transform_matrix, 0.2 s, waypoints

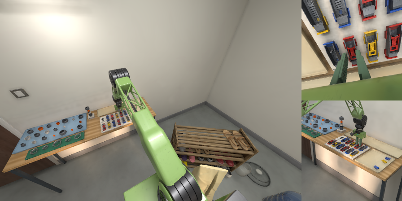R 997 78 29, 0 0 -100, 1 100 0, 23. Base. Camera 17 156 931, 71 -36 -61, -45 -89 0
matrix: -1.000 0.007 0.002 0.997 0.007 1.000 -0.003 0.078 -0.002 -0.003 -1.000 0.029; gripper: 0.023
base: 0.000 0.000 0.000

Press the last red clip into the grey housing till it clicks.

matrix: -1.000 0.006 0.001 0.997 0.006 1.000 -0.005 0.069 -0.001 -0.005 -1.000 0.029
